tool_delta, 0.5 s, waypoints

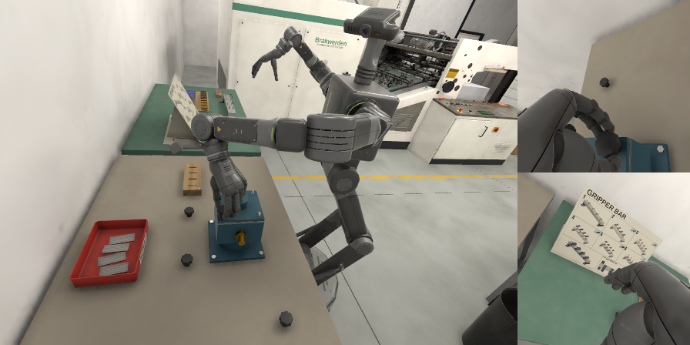R 70 276 1329, 0 100 0, -100 0 2, 96, tips 15 -12 123, 21 106 124, 4 106 125, -13 107 122, -28 104 102. L -36 458 508, 1 100 0, -64 0 77, 28, tips 15 -24 124, 24 -67 125, 7 -68 125, -10 -40 66, -22 -39 59. Base. Camera 641, 7 54 84, 99 -13 0

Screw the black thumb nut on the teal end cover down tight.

R500499500500500500500 L500500500499500517481t502480495i499512497m499511497r500500497l501500498 B500500500
